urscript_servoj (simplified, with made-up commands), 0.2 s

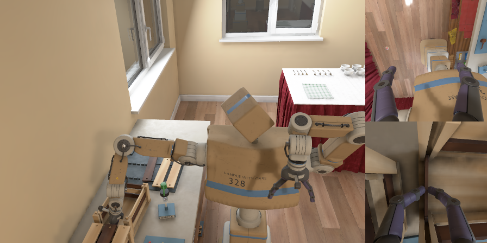R joints -24 111 -34 101 -39 -4 -71, 156 -663 53, -11 -25 -96, -99 10 8, 2, tips 0 -9 146, 0 10 147. L joints 152 16 -94 108 -84 60 -87, 251 132 439, 0 0 -100, 0 -100 0, 126, tips 0 75 146, 0 -74 147. Torso joints 532. Base. Camera 1130 -68 1271, -84 -18 -50, -17 98 -6
right: servoj([-0.4106, 1.9327, -0.5898, 1.7627, -0.6727, -0.0624, -1.2367])
right: rq_move(250)
right: set_thumb([0.000, -0.009, 0.146])
right: set_index([0.000, 0.010, 0.147])
left: servoj([2.6486, 0.2877, -1.6379, 1.8820, -1.4647, 1.0427, -1.5224])
left: rq_move(0)
left: set_thumb([0.000, 0.075, 0.146])
left: set_index([0.000, -0.074, 0.147])
set_torso([0.532])
set_base([0.000, 0.000, 0.0000])

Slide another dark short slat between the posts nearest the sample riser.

right: servoj([-0.4123, 1.9306, -0.5882, 1.7615, -0.6728, -0.0621, -1.2376])
right: rq_move(237)
right: set_thumb([0.000, -0.013, 0.146])
right: set_index([0.000, 0.014, 0.147])
